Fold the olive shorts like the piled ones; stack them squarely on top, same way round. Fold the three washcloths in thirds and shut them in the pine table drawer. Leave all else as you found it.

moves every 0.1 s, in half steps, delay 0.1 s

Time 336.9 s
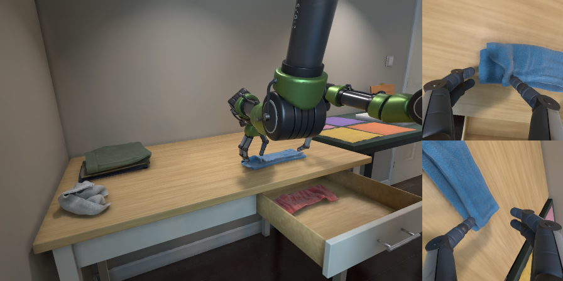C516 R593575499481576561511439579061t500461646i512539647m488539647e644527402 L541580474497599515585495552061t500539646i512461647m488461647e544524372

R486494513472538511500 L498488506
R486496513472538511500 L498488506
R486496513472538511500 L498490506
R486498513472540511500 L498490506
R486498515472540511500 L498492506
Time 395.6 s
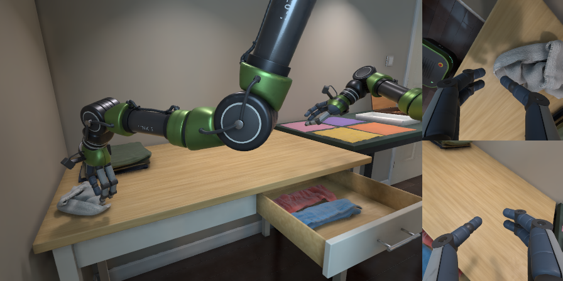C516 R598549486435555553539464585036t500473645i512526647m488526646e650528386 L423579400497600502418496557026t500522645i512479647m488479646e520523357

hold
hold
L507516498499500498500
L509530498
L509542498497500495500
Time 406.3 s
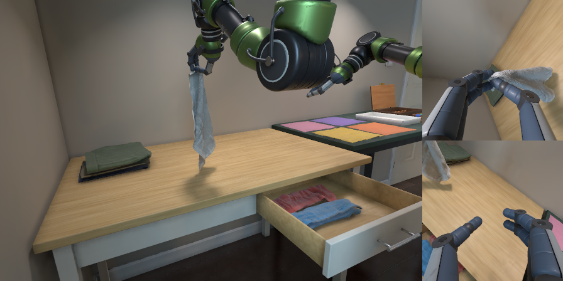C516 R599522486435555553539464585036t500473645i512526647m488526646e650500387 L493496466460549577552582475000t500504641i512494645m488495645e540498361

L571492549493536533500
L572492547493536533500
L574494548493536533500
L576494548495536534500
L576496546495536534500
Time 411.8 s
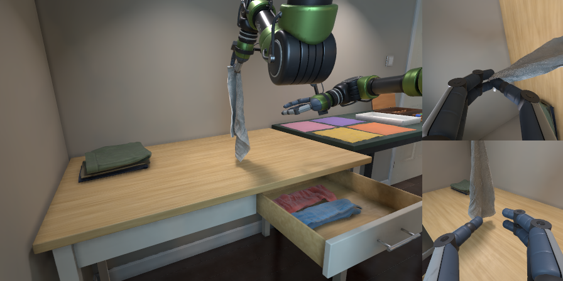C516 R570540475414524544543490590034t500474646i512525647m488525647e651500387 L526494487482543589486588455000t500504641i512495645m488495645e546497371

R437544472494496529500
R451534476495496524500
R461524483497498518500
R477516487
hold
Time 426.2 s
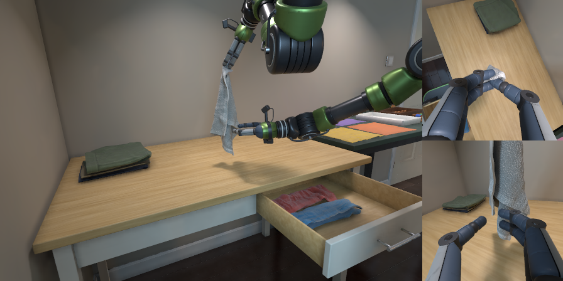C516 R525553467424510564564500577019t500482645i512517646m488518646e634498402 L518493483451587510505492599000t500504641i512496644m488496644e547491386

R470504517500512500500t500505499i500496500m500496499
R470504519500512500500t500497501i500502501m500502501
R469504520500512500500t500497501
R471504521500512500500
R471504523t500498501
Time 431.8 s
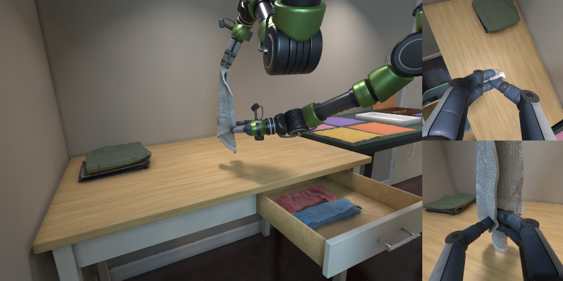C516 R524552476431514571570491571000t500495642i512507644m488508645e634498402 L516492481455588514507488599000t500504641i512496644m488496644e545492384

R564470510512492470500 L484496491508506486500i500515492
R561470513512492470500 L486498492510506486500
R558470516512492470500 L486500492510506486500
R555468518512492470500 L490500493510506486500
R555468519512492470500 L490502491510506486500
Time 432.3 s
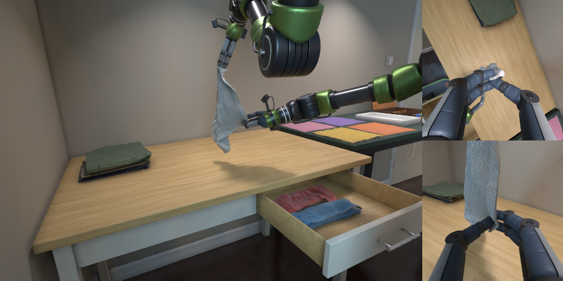C516 R535546478430522568562472573000t500495642i512507644m488508644e644500396 L513492480464591521510481598000t500504641i512496645m488496644e543493381

R554466521513492468500 L490504491510506486500
R552464523513494468500 L490506493510504486500
R549462524513494468500 L491506493510506486500
R547462524512492470500 L491508493508506486500
R545460525512492470500 L493510494510506486500
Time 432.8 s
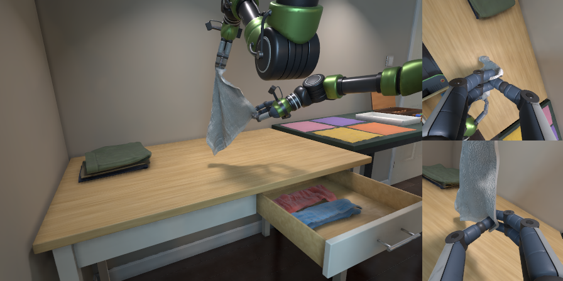C516 R545540483432531567551454573000t500495642i512507644m488508644e647500393 L511493479474592528511474596000t500503641i512496645m488496644e541495377

R544460527512492470500 L493510494510506486500
R542458526512492470500 L495512496510506486500
R540456528512492470500 L495512496510506486500
R538454527511492470500 L497516497508506486500
R538454527511494470500 L499516498510506486500
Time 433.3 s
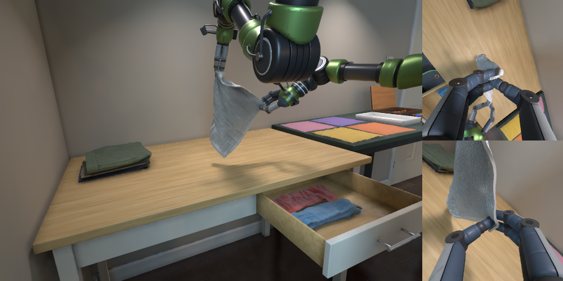C516 R554532488435539565536440571000t500495642i512507644m488507644e647500394 L510496479484592535512467594000t500503641i512496645m488498643e539496373

R536452527513494468500 L501516498510506486500t500484491
R536454527513492468500i500485493 L501516498510506486500i500516492
R534450528512492470500 L503518497510506486500
R532450528511492470500 L504518499510506486500
R530450525511492470500 L504520499510506486500
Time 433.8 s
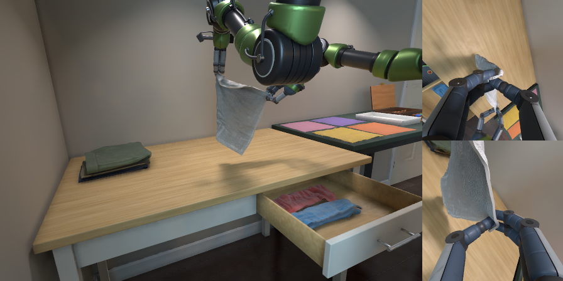C516 R560524494440546566518428567000t500495642i512507644m488507644e644499398 L510499479494591541513460591000t500503641i512495645m488499643e539497369

R528450526512492470500 L506520502510506486500t500484491
R526448526512492470500 L508522500508506486500
R526448526512492470500 L508522502508506486500
R525446523512492470500 L510522503508506486500m500513493
R523448523512492470500 L512522503510504486500
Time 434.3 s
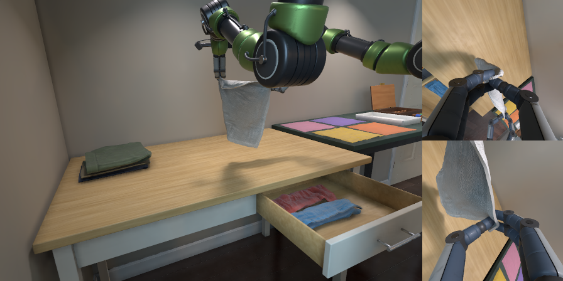C516 R566514499446552566500422562000t500495642i512507644m488507644e640498405 L512503480504589546512454588000t500502641i512495645m488499643e539497366

R521450520510494472500 L512522501510504488500
R517454519509494474500 L512520501510504488500
R517460515508494477500 L510518501507504490500
R513466514507496481500 L508516502507504491500
R512474510506496485500 L506512502504504493500
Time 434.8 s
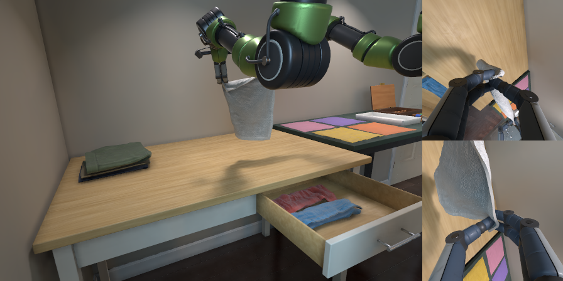C516 R570506503453557568483419556000t500495642i512507644m488507644e636497411 L514508481513585551511448585000t500502641i512495645m488499643e540498364

R508478508505498489500
L502504499
R504492501
hold
hold
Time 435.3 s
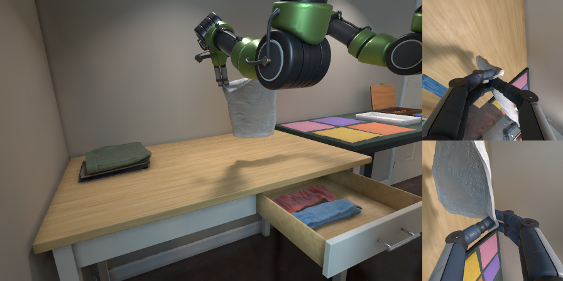C516 R571503505456558568477419554000t500495642i512507644m488507644e634496412 L514509481515584552511447584000t500502641i512495645m488499643e540498364

hold
hold
hold
hold
hold
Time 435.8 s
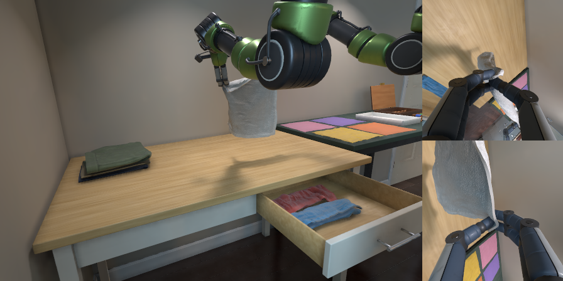C516 R571503505456558568477419554000t500495642i512507644m488507644e634496412 L514509481515584552511447584000t500502641i512495645m488499643e540498364

hold
hold
hold
hold
hold
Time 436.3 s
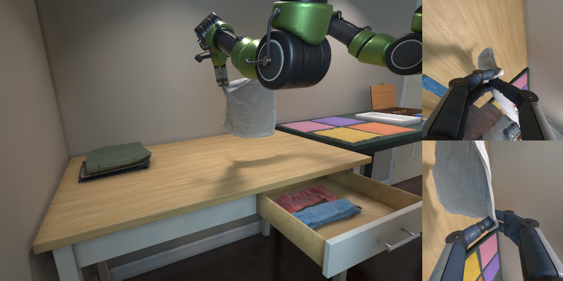C516 R571503505456558568477419554000t500495642i512507644m488507644e634496412 L514509481515584552511447584000t500502641i512495645m488499643e540498364

hold
hold
hold
hold
hold
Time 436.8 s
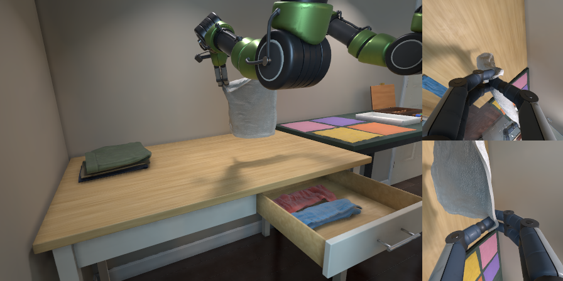C516 R571503505456558568477419554000t500495642i512507644m488507644e634496412 L514509481515584552511447584000t500502641i512495645m488499643e540498364

hold
R501496498 L504504499
R501494498 L506510500
R502492499 L510518501501502498500
R502490499 L512526501501504496500
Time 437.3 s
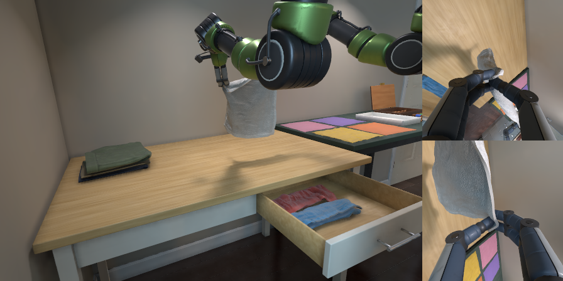C516 R571502505456558568477419554000t500495642i512507644m488507644e634496413 L515510482515584552511447584000t500502641i512495645m488499643e540498363

R502486499502500501500 L516536502502506494500
R502484499504500501500 L520542503502508492500
R500484500 L522546504502510492500i500517491
R501484498504500501500 L524548505502510492500i500516491m500512493
R499484498503500503500 L526548505502510492500t500493496i500509495m500505497
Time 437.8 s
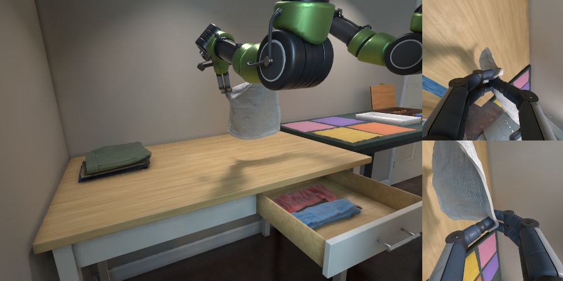C516 R571500505455557569477418553000t500495642i512507644m488507644e634496413 L518518483521583551512445583000t500502641i512495645m488499643e541498363

R499484498503500503500 L525548507502510492500t500509502i500494500m500490502
R497484497505500504500 L527548508502510492500t500520505i500483502m500482503
R497486497 L527546508502510492500t500523505i500481502m500482503
R495486496504500501500 L529546508500510492500t500520504i500484502m500486502
R495488496504500501500 L529544508500510492500t500508501i500493500
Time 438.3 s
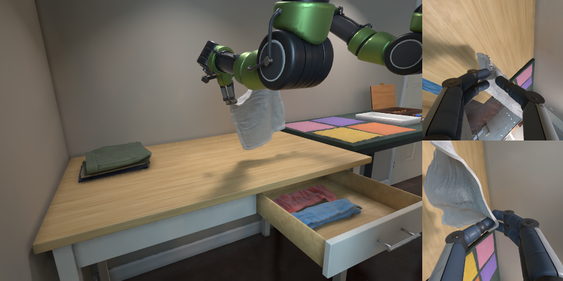C516 R570497505455554571479416551000t500495642i512507644m488507644e634496413 L523527484529581551515444581022t500521645i512480647m488482646e540498363

R495488496 L527540508500508492500t500501500i500498500m500496500
R495490496504500501500 L523534506502508494500i500501500
R497492497 L519526505502506494500
R497492497 L514520502
L507510498504504501500
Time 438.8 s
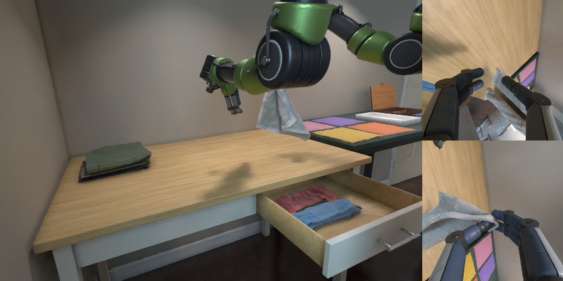C516 R569496505454553572479415549000t500495642i512507644m488507644e633496413 L528534486536579549517443580030t500524646i512477647m488477647e540498365

L500504492507506506500
L496498486513508512500
L490494483518512517500
L488494476523514523500
L487494471527518528500
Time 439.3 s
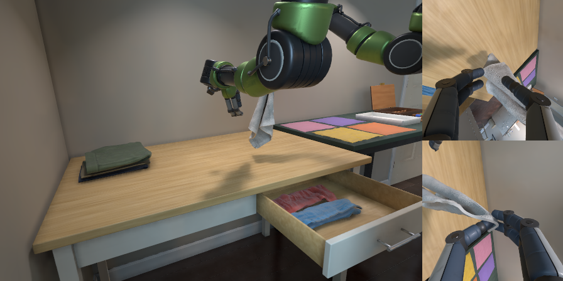C516 R568495505454553572479415549000t500495642i512507644m488507644e633496413 L527535484533578553524439575030t500524646i512477647m488477647e541498363

L490496468531518530500
L493498467533520532500
L497502468533520532500
L501504467533520532500
L505508468533520532500
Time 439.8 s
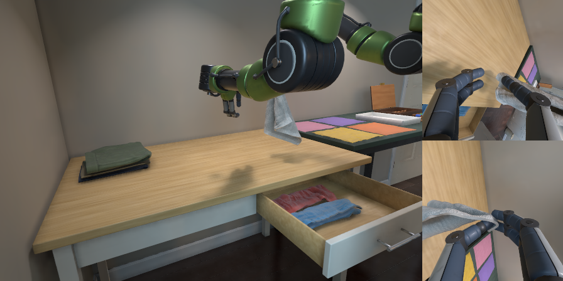C516 R569495505454553572479415549000t500495642i512507644m488507644e633496413 L525535479525572565546432558030t500524645i512477647m488477647e543499356

L507510469533520532500
L511512470532520534500
L512514470532520534500
L517516469532520534500
L518518472533520532500
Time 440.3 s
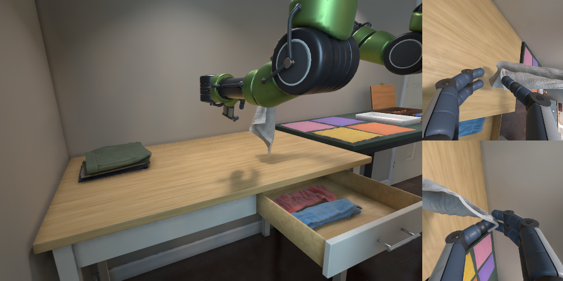C516 R568495505454553572479415549000t500495642i512507644m488507644e633496413 L526537474520562576567435536030t500524645i512477647m488477647e546500350

L522520473533520532500
L525522476533520532500
L527522477533520532500
L529522479533520532500
L530522481532520534500
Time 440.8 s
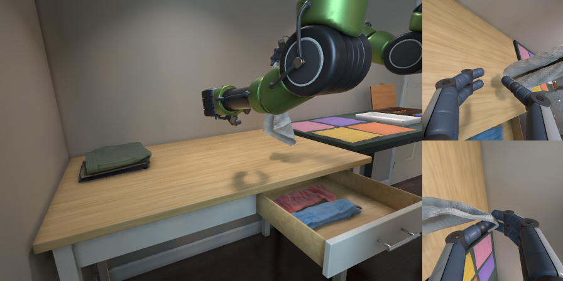C516 R569495505454553572479415549000t500495642i512507644m488507644e633496413 L530541469518548586583446512030t500524645i512477647m488477647e548500347

L533524484530520533500
L535524485530522533500
L537524487531522531500
L538524492533522532500
L538524496533520532500
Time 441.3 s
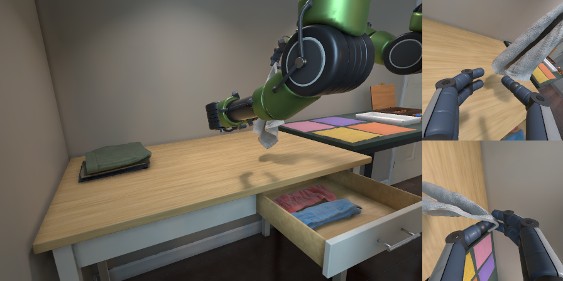C516 R569495505454553572479415549000t500495642i512507644m488507644e633496413 L537546466522532592594468489030t500524645i512477647m488477647e548500348

L540522499533520532500
L539522503533520532500
L536520504529518529500
L532516505524516525500
L526512505519512520500
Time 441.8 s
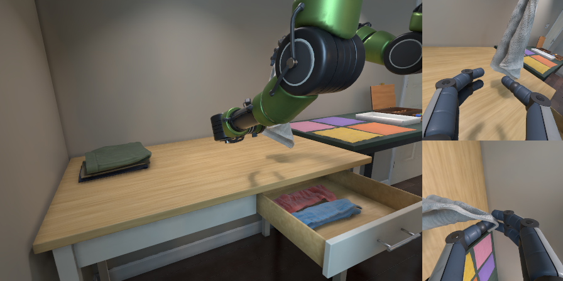C516 R569495505454553572479415549000t500495642i512507644m488507644e633496413 L544550467528519594596489474030t500524645i512477647m488477647e546500352

L520508503514510516500
R503498497 L512504501509506511500
hold
hold
hold
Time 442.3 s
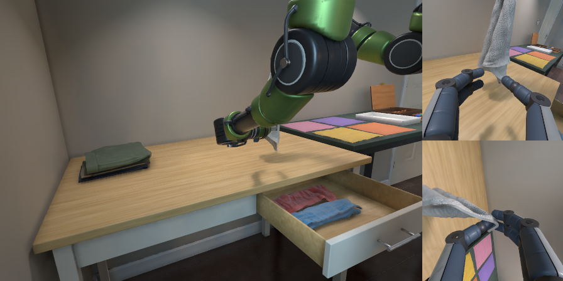C516 R569495505454553572479415549000t500495642i512507644m488507644e633496413 L547551468532514594595500468030t500524645i512477647m488477647e545500353

hold
hold
hold
L502500501
hold
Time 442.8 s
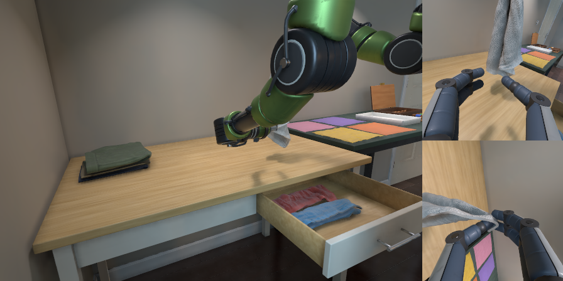C516 R569495505454553572479415549000t500495642i512507644m488507644e633496413 L547551468532514594595500468030t500524645i512477647m488477647e545500353

hold
hold
hold
hold
hold
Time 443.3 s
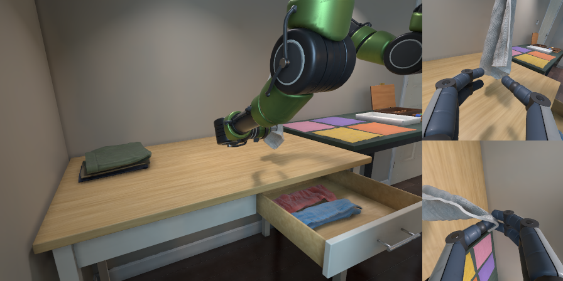C516 R569495505454553572479415549000t500495642i512507644m488507644e633496413 L547551468532514594595500468030t500524645i512477647m488477647e545500354

hold
hold
hold
hold
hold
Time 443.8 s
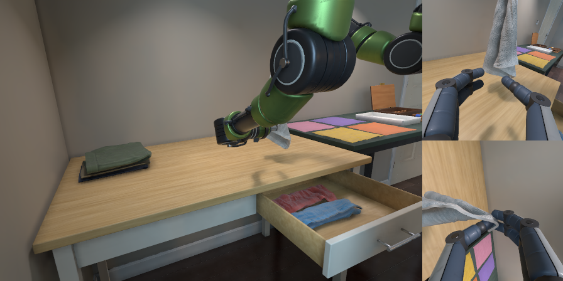C516 R569495505454553572479415549000t500495642i512507644m488507644e633496413 L547551468532514594595500468030t500524645i512477647m488477647e545500354

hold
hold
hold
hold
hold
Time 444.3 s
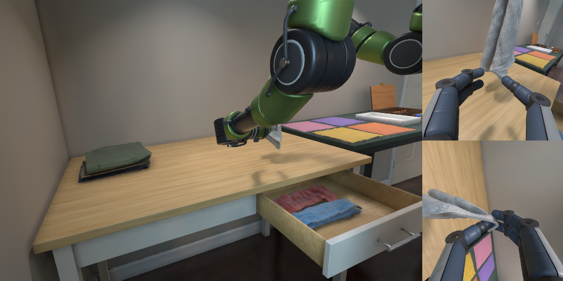C516 R569495505454553572479415549000t500495642i512507644m488507644e633496413 L547551468532514594595500468030t500524645i512477647m488477647e545500354

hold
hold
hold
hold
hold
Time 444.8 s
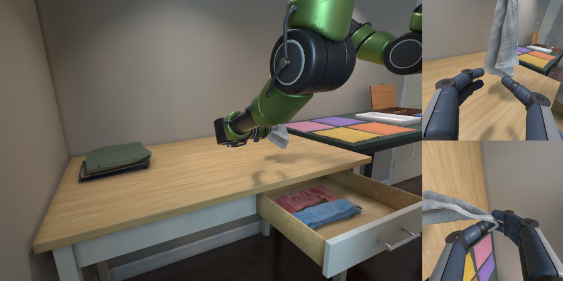C516 R569495505454553572479415549000t500495642i512507644m488507644e633496413 L547551468532514594595500468030t500524645i512477647m488477647e545500354

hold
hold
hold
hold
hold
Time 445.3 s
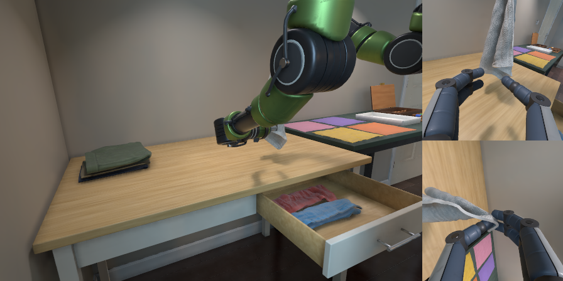C516 R569495505454553572479415549000t500495642i512507644m488507644e633496413 L547551468532514594595500468030t500524645i512477647m488477647e545500354

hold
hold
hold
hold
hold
